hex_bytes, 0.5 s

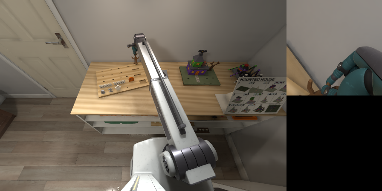R -77 643 885, -1 100 1, -31 -1 95, 0, tips 22 39 122, 22 56 121, 5 29 74, -8 26 70, -18 29 63. Base. Head 0 57. Camera 799, 0 84 54, 100 0 0

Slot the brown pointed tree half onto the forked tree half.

805801303800800800FFF800800800800800800800800800800800800800800800800800800800800
